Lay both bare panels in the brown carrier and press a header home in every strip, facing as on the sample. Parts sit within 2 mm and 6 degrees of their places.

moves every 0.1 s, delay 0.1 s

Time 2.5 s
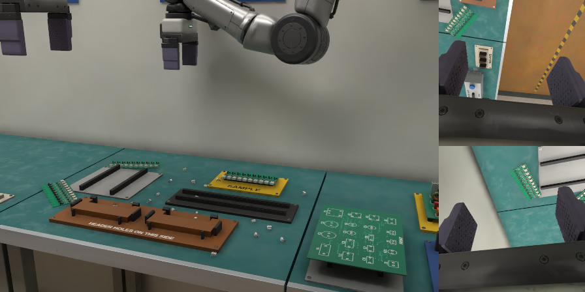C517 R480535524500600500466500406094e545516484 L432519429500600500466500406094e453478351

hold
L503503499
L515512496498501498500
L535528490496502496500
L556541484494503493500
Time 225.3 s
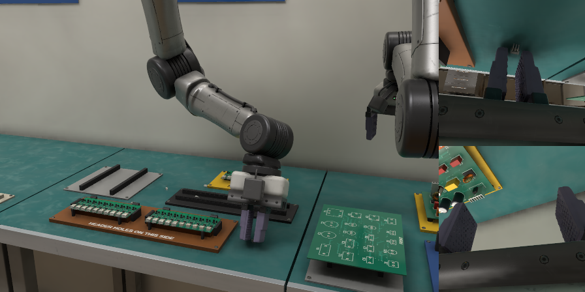C517 R595566467507599510417500555094e572535384 L518598421485590459594500466013e478535504

L500500500500500500497
hold
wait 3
L501500500500500500497
hold
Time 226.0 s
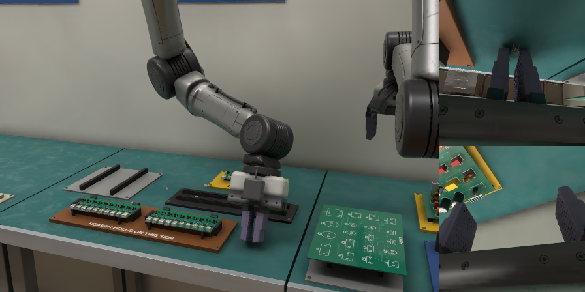C517 R595566467507599510417500555094e572535384 L518598421485590459594500466010e478535504

L500500500
hold
hold
L500496500
L500492501500499500500
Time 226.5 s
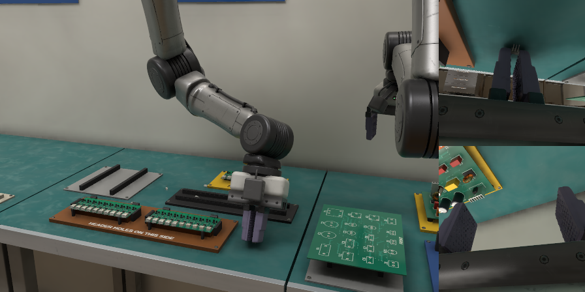C517 R595566467507599510417500555094e572535384 L518598421485590459594500466008e478535504

L498487501501495500500
L496483502502488500500
L492483503503476499500
L488486504505464499500
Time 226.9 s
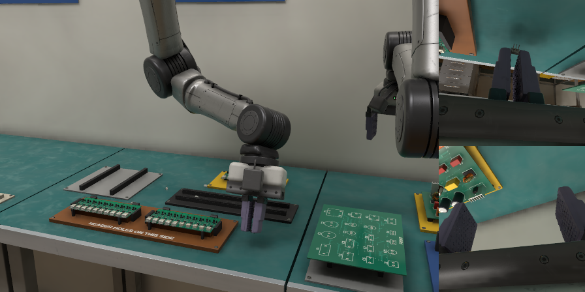C517 R595566467507599510417500555094e573535384 L517593422489591459597500474008e474535505

L484492505506457500500
L484497505507454501500
L484500506507452503500
L484501506506452503500
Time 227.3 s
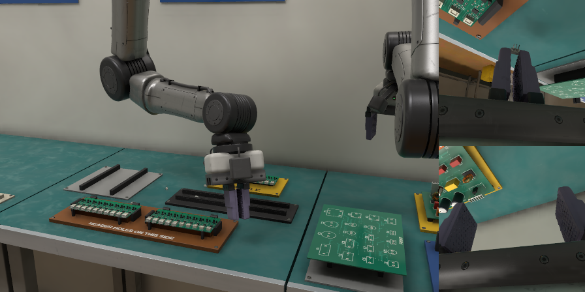C517 R595566467507599510417500555094e572535384 L512589424509593465597500525008e449536497

L484502506505453504500
L484502506504453505500
L484502506504452506500e469492461
L484501506503452506500e475492463
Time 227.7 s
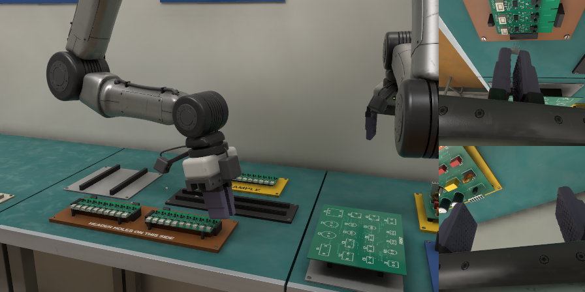C517 R595566467507599510417500555094e573535384 L505589427521597487550501587008e428534479

L485501507501452507500e479492464
L484501506500453507500e482491466
L484501506499453507500e485490469
L484502506498453506500e486490471
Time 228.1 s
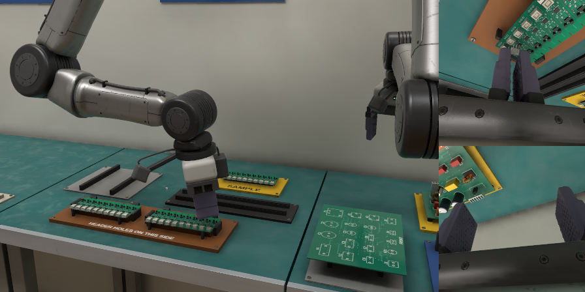C517 R595566467507599510417500555094e573535384 L498589429515599502480501598008e418530464

L484502506497453505500e487490474
L485502506496454505500e488489477
L488503505496460504500e491490482
L490505504496469502500
